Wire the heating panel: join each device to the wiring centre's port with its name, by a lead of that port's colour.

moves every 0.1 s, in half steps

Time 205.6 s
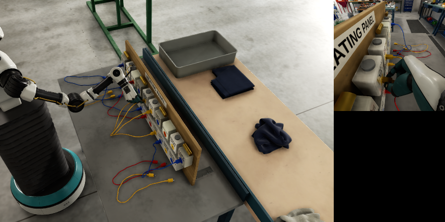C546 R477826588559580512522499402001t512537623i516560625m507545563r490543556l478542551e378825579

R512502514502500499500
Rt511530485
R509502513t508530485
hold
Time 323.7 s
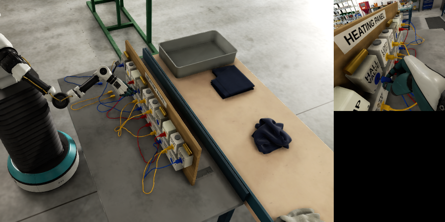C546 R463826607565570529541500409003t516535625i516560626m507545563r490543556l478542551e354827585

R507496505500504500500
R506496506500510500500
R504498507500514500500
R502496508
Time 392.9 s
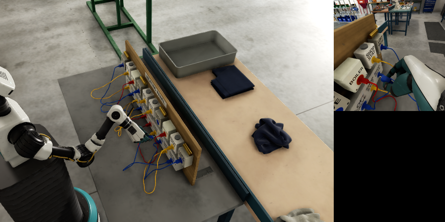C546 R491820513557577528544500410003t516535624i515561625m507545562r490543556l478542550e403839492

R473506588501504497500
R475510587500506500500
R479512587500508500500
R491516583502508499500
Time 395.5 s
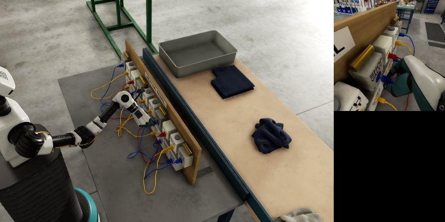C546 R495826543549583526546500411003t515535624i515561625m507545562r490543556l478542550e402825513

R504496507500516500500
R501496506t503508497
R500496504500506500500t504510497i502490497
Rt503512497i502488496l501500501
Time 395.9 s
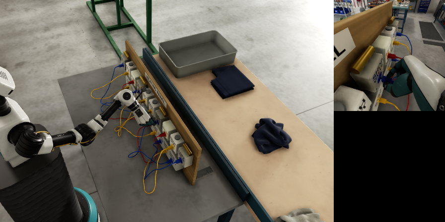C546 R496826544551583522539500408003t516535624i515561625m507545562r490543556l478542550e403822515

Rt502514496i503485495
R498498501t502516495i503483494
Rt502518493i503481492
Rt502520492i503479491
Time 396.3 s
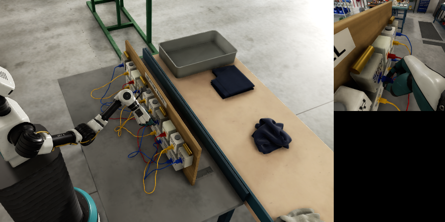C546 R496826544551583521538500408002t517536624i516561625m507545562r490543556l478542551e403822515

hold
hold
hold
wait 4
R503496505500508500500t502523490i505476489
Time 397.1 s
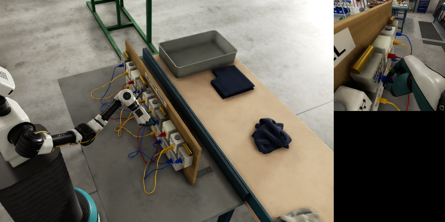C546 R496826544551583521538500408001t517536624i516560625m507545562r490543556l478542551e404822515

R508498510500514500500t503530486i506470485
R511498512500518500500t503531485i506469484
R514500513502516499500
R514498513502510499500
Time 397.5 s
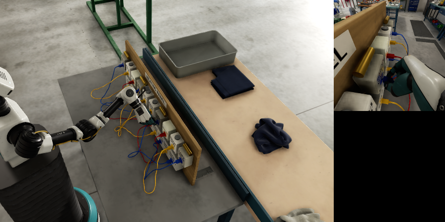C546 R498826545553583515527500404000t513537623i516561625m507545562r490543556l478542551e406816517

R515500515t507530485i506468484
R511500512500500500500
hold
Rt510528486
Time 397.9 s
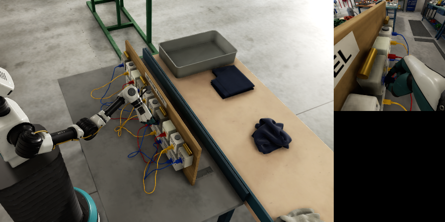C546 R499826545553583514526500403000t511539623i516562625m507545562r490543556l478542551e408814518

hold
hold
R501500506t506514495i503482494
R501498502t500499500i500499500
R501498497t500498500i500502500
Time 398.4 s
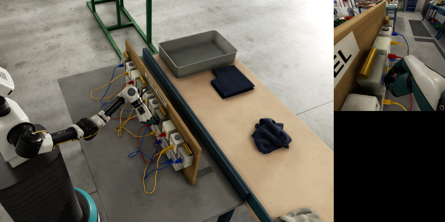C546 R499826545553583514526500403001t511538623i516563626m507545562r490543556l478542551e408814518

R501498493500496500500t500496500i499503500
R500498491500492500500t502491500i500506499m500499503r500499502l500499501
R495496491499490498500t503489501m500499507r500498505l501497503
R488492491501488497500t504491501i500502500m500499509r500499504l500498505
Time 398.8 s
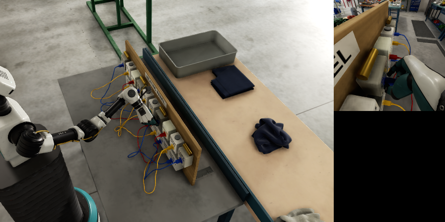C546 R500826544553583517530500405012t512529623i516569625m507544565r490542558l478540552e407817516

R481490490502486499500t502491501i499505500r500497504l500499503
R470488487501488497500t501490501i499507500m500500505r500498504l500500502
R461486483502494495500l501500502
R447482479503496489500i500504500r500500502
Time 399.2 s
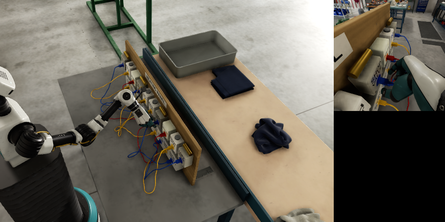C546 R495825542553582521537500407026t514518624i515575625m507543573r490540563l478539556e403824514

R438474470504494486500r500500502l501500502
R436460462505490488500l500500502
R446442459504490491500r500501502
R465424458l500500502
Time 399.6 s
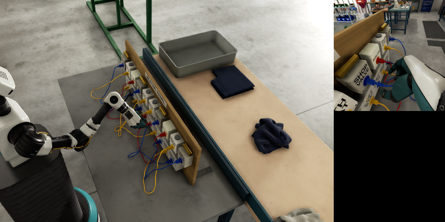C546 R484817535558577527543500409029t514516624i515577625m507543574r490540566l479539559e394832512

R480416459
R489420463500500500500
R492432468
R492450477
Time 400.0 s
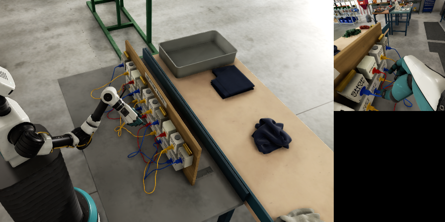C546 R481803527558576528544500410029t515516624i515577625m507543574r490540567l479539560e398828513

R494466485
R494480494
hold
hold
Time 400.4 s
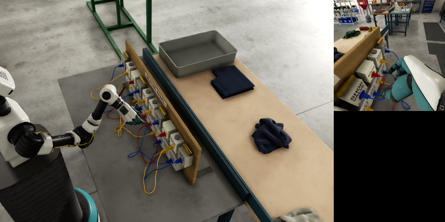C546 R481799525558577528543500410029t515516624i515577625m507543574r490540567l479539560e400826514

hold
hold
hold
hold
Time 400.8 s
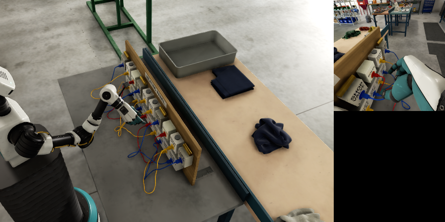C546 R481799526558577528543500410029t515516624i515577625m507543574r490540567l479539560e400826514

hold
hold
hold
hold
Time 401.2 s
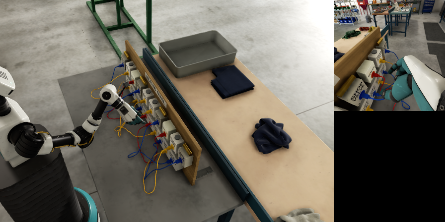C546 R481799526558577528543500410029t515516624i515577625m507543574r490540567l479539560e400826514

done
